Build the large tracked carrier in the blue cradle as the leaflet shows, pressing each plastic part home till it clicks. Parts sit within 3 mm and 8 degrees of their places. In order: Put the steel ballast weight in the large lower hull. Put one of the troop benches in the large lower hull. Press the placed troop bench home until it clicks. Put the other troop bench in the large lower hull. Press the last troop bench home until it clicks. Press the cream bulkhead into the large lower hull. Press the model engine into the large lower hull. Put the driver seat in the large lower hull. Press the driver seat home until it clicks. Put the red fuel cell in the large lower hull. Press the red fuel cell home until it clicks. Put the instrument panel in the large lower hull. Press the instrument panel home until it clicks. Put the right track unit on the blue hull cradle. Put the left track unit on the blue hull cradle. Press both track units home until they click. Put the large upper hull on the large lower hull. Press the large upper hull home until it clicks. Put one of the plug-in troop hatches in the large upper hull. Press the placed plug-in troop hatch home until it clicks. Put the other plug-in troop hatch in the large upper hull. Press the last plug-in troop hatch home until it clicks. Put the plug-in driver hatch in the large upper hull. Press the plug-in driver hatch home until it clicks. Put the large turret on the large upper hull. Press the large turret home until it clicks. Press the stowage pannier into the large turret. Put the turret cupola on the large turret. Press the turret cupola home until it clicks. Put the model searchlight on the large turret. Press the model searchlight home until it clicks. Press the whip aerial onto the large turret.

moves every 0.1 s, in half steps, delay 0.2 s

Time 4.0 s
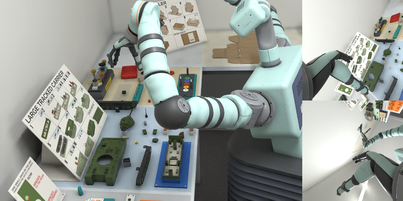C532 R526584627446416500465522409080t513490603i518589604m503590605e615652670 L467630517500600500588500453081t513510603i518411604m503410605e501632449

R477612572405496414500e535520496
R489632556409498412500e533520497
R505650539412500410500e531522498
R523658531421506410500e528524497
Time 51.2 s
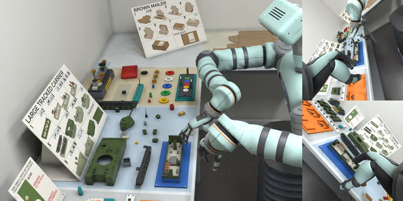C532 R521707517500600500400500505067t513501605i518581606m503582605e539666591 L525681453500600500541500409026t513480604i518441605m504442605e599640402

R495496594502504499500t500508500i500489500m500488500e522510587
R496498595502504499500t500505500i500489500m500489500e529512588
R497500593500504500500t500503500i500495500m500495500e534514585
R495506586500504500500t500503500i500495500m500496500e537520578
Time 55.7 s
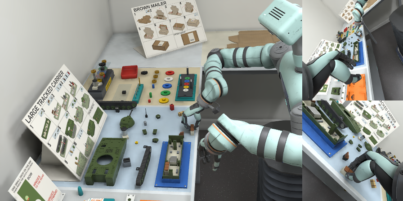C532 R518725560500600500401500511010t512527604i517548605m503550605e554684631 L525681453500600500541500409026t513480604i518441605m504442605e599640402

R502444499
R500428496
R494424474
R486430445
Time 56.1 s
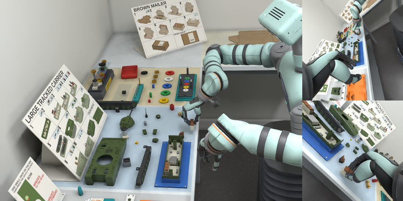C532 R518716559500600500401500511010t512527604i517548605m503550605e553679631 L525681453500600500541500409026t513480604i518441605m504442605e599640402

R480454423498502501500
R476480409498504501500e460492410
R473494404
R473498404498502501500
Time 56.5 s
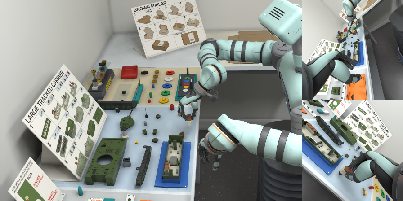C532 R514704546500600500401500512010t512527604i517548605m503550605e545667620 L525681453500600500541500409026t513480604i518441605m504442605e599640402

R473498404
R475498403498502501500
R475498403497504502500e495512398
R473500404e503516398
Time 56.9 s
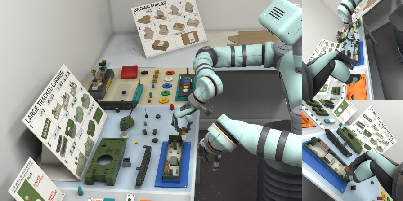C532 R508704524501600500401501514010t512527604i517548605m503550605e539666598 L525681453500600500541500409026t513480604i518441605m504442605e599640402

R475506410e510514403
R479512422499502503500
R486526445
R492538470
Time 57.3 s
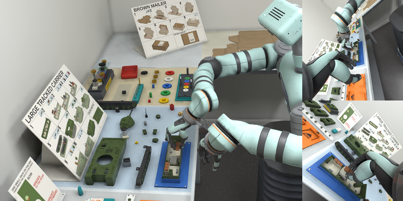C532 R502705503501600499401501516010t512527604i517548605m503550605e540668576 L525681453500600500541500409026t513480604i518441605m504442605e599640402

R497534490497500502500
R500526500
R502516503
R504508502
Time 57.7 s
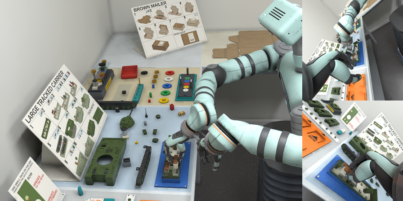C532 R500712497500600499401501517010t512527604i517548605m503550605e542671567 L525681453500600500541500409026t513480604i518441605m504442605e599640402

hold
hold
hold
hold
hold
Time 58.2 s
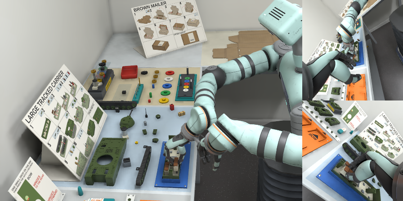C532 R500714497500600498401500517010t512527604i517548605m503550605e542673567 L525681453500600500541500409026t513480604i518441605m504442605e599640402

Rm501498500
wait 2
R504504502498500501500
R504512502497498499500
R504514502
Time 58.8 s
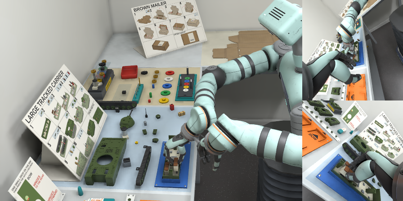C532 R500714497500600498401500517010t512527604i517548605m504550606e542673567 L525681453500600500541500409026t513480604i518441605m504442605e599640402

R504514502
R503512501
R503506501
R504502502
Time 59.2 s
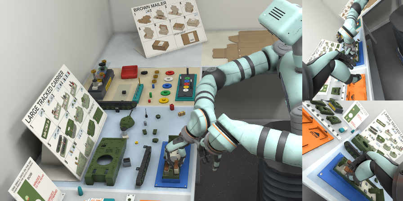C532 R500718497500600497401501516010t512527604i517548605m504550606e542675568 L525681453500600500541500409026t513480604i518441605m504442605e599640402

R502502503
R501502502
hold
hold
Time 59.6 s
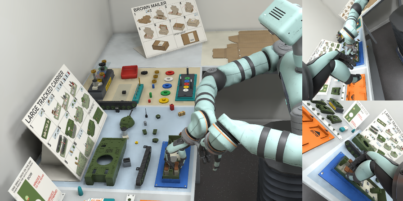C532 R500719497500600497401500516010t512527604i517548605m504550605e542676568 L525681453500600500541500409026t513480604i518441605m504442605e599640402

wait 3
Rt501508498i500494498
Rt500503500i500498500m500499500
Rt500499500i500501500m500501500
Rt500499500i500501500m500502500
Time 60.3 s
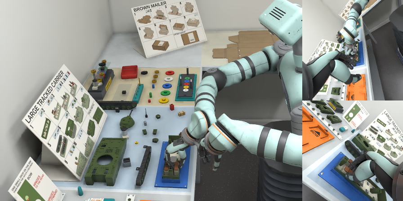C532 R500719497500600497401500516010t512527604i517548605m504550605e542676568 L525681453500600500541500409026t513480604i518441605m504442605e599640402

Rt500499500i500502500m500503500
R502500503t500498499i500503499m500504500
Rt500496500i500504500m500506501
Rt500497500m500506501
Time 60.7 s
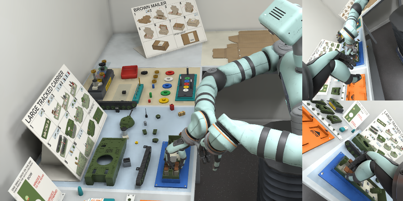C532 R500719497500600497401500516013t512524605i517550606m504550605e542676568 L525681453500600500541500409026t513480604i518441605m504442605e599640402

Rt500499500m500507501
Rt500501500m500508502
hold
Rm500509503
hold
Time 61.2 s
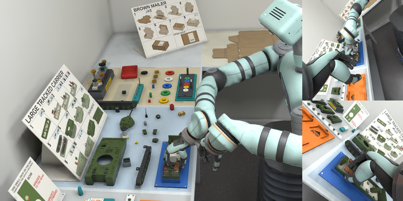C532 R501719497500600497401500516018t512522604i517554606m504552604e542676568 L525681453500600500541500409026t513480604i518441605m504442605e599640402

Rm500510503
hold
R499500503m500510502
hold
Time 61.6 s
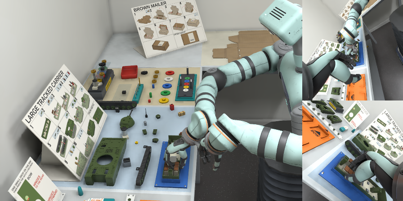C532 R501719497500600497401500516018t512523604i517554606m504553604e542676568 L525681453500600500541500409026t513480604i518441605m504442605e599640402

R499490503m500510502
R499478503
R499472503
R502470503i500501500m500501500
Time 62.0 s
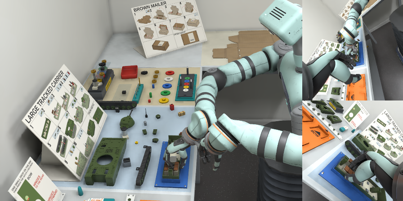C532 R501719497500600497401500516020t512523604i517554606m504557605e542676568 L525681453500600500541500409026t513480604i518441605m504442605e599640402

R504476502i500502500m500495499
Rm500493499
Rt501500500
hold
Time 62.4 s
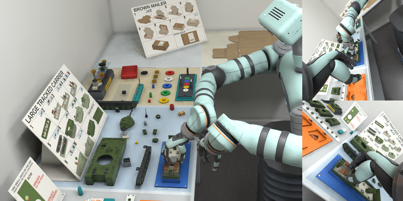C532 R500714497500600497401501516023t512523604i517555606m504562606e542673568 L525681453500600500541500409026t513480604i518441605m504442605e599640402

hold
Rt508504500i501507500m499502500
Rt529516495i502528499m499514503
Rt541532484i503548490m499542500
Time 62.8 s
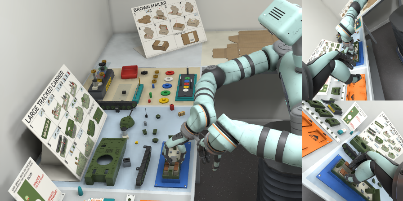C532 R500714497500600497401501516021t513523604i517556606m504556606e542673568 L525681453500600500541500409026t513480604i518441605m504442605e599640402

Rt535545470i504550481m500557489
Rt508550463i503536479m501551482
Rt492538470i502519484
Rt492519484i500506494
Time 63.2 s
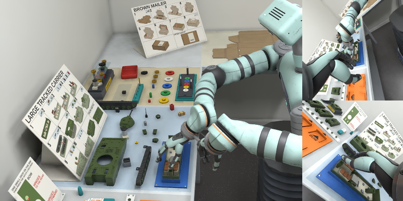C532 R500714497500600497401501516035t558558585i521606594m503605604e542673568 L525681453500600500541500409026t513480604i518441605m504442605e599640402

Rt496505495i498496504m500503497
Rt498492505i493472519m499475512
Rt493480511i493445523m500432506
Rt483468509i495436514m501420479
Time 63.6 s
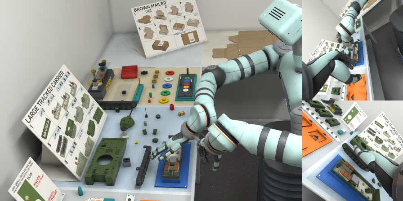C532 R500714497500600497401501516021t550585563i521615588m504623592e542673568 L525681453500600500541500409026t513480604i518441605m504442605e599640402

Rt473462500i498452503m502442462
Rt479471495
Rt485481495i501486497
Rt494493498i500494499m500498494
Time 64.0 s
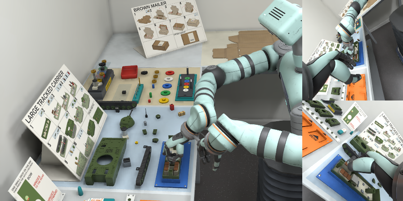C532 R500714497500600497401501516000t529551572i514549607m505539574e542673568 L525681453500600500541500409026t513480604i518441605m504442605e599640402

Rt496496498i500496499m500500495
R506504506503500501500t499499499m500500496
R506514510505500501500t499498499
R506516510
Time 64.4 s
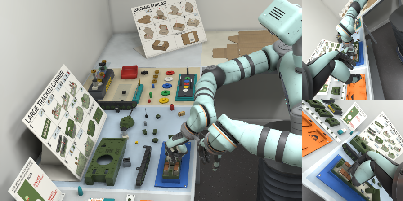C532 R500714497500600497401501516000t519539568i514542605m505536564e542673568 L525681453500600500541500409026t513480604i518441605m504442605e599640402

R504512507
R502508503
R503508501i500499500
R503514501
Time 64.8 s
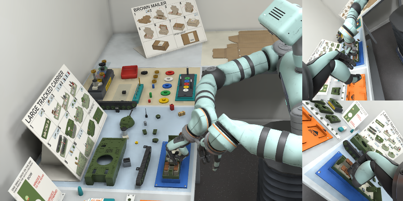C532 R501717499500600500401500516000t518537568i514540605m505537562e542675569 L525681453500600500541500409026t513480604i518441605m504442605e599640402

R503516501i500501500
R503520501
R504524500i500502501
R504524500i499504501
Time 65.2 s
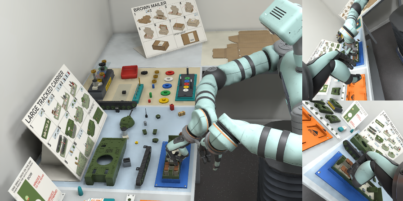C532 R500718499499600499401499516000t518537568i515538604m505537562e542675568 L525681454500600500541500409026t513480604i518441605m504442605e599640402

Rt500501500i499505502
Ri499506502
Ri499506502
Ri499507502
hold
Ri499508503
R506514499
R506502499
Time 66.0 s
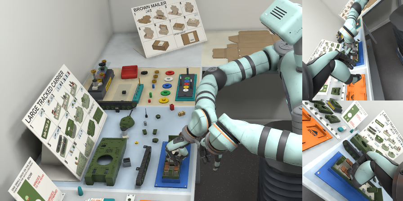C532 R500718499499600499401499516000t518536568i515537603m505537562e542676568 L525681454500600500541500409026t513480604i518441605m504442605e598640402

R504492500
R503486501502500499500i499507502
R504478502i499504501
R507476503i500499500
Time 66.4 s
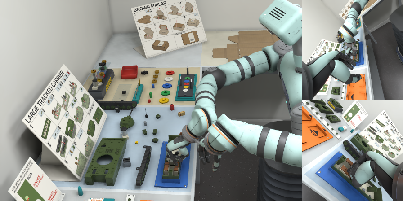C532 R501717499500600499401500516000t518537568i515540604m505537562e542675568 L525681453500600500541500409026t513480604i518441605m504442605e599640402

R504482502i500497499
hold
hold
Ri500499500
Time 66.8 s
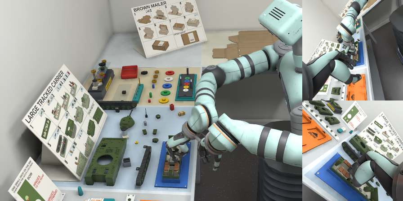C532 R501714499500600500401500516000t518537568i514542605m505537562e542673568 L525681453500600500541500409026t513480604i518441605m504442605e599640402

hold
hold
hold
Li500499500
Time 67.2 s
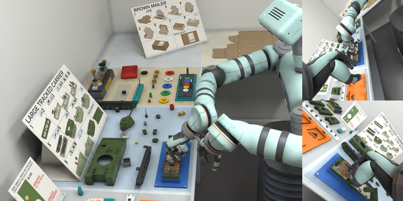C532 R501714499500600500401500516000t518537568i514541605m505537562e542673568 L525681453500600500541500409026t513480604i518441605m504442605e599640402

Lt500506501i500493501m500506496
Lt500516502i498482502m501517484
Lt500525500i496475499m501521469
Lt500525498i496478497m501515464
Li498487497m500506476
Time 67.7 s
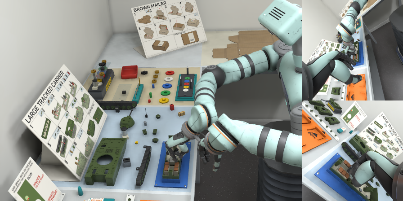C532 R501714499500600500401500516000t518537568i514540604m505537562e542673568 L525681453500600500541500409029t513483605i518437606m504445603e599640402

Li498494498m501500488
Lm501499495
hold
R504492502 Lm500500499
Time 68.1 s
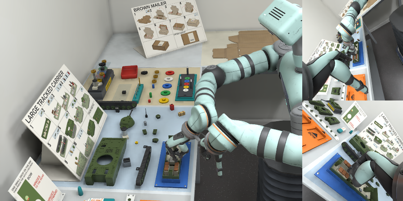C532 R501714499500600500401500516000t518537568i514540604m505537562e542673568 L525681453500600500541500409059t513510604i514411604m505464565e599640402

R503478505
R507466517500498500500
R518464538500492500500
R525466562500486500500
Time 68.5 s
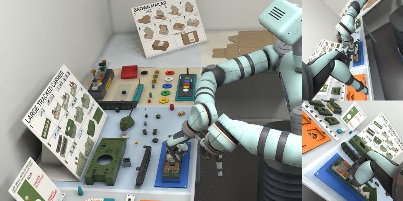C532 R501712499500600500401500516000t518537568i514540604m505537562e542672568 L525681453500600500541500409060t513510603i513412604m505463563e599640402

R532472581500482500500
R536476592500480500500
R538478596501478497500
R538478596501478497500
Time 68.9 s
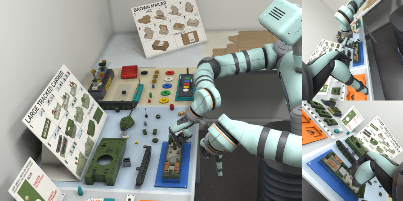C532 R505705511499600500400499506000t518537568i514540604m505537562e539670584 L525681453500600500541500409060t513511603i513412604m505463563e599640402

R537478594502478499500
R537480594502478499500
R537480594501478497500e537514601
R538480596501478497500e548516600
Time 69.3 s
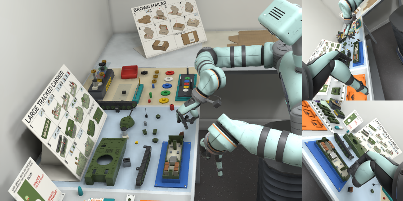C532 R513701531499600499401499489000t518537568i515540604m505537562e541670608 L525681453500600500541500409060t513511603i513412604m505463563e599640402

R537480597502478499500e556512599
R537478597502478499500e566510596
R538478596502478499500e576510592
R538478596502478499500e587506588
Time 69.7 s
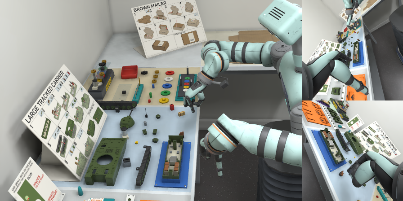C532 R521697552499600499404499473000t518537568i514540604m505536562e552672631 L525681453500600500541500409060t513511603i513412604m505463563e599640402

R537480594501478497500e595504581
R536480595501478497500e602502574
R536480595500478500500e610496565
R537478597500480500500e616490554
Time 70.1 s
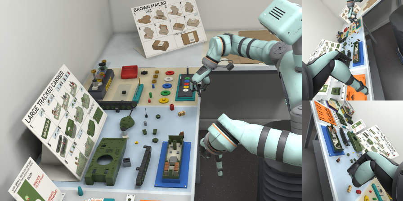C532 R529692573499600500410499457000t518537568i515540604m505536562e570674650 L525681453500600500541500409060t513511603i513412604m505463563e599640402

R538478596502480499500e613492542
R538478596502478499500e602502528
R537478594500478500500e589518517
R536480592499478498500e570528508
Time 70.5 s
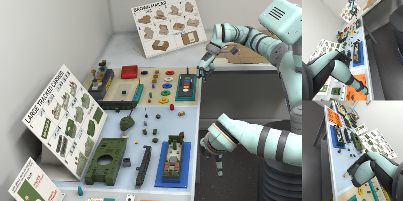C532 R537688593499600500418499443000t518537568i515540604m505536562e596672662 L525681454500600500541500409060t513511603i513412604m505463563e599640402

R534480589502480499500e553528503
R531482579502482499500e538522501
R525486566502484499500e525514499
R520488553502488499500e518504499
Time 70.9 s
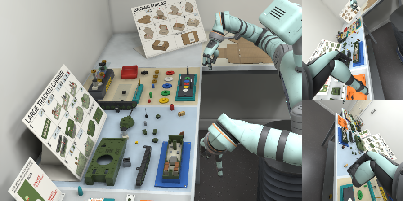C532 R544684613499600499428499431000t518537568i515540604m505536562e612678665 L525681454500600500541500409060t513511603i513412604m505463563e599640402

R515490537502492499500e512500500
R513492525502494499500
R506494515
R504496507
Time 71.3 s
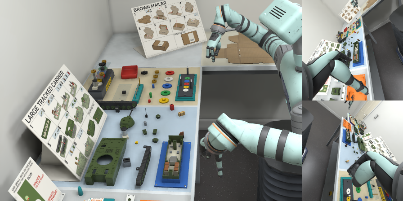C532 R548682625499600499435499424000t518537568i515540604m505536562e617681664 L525681454500600500541500409060t513511603i513412604m505463563e599640402

hold
hold
hold
hold
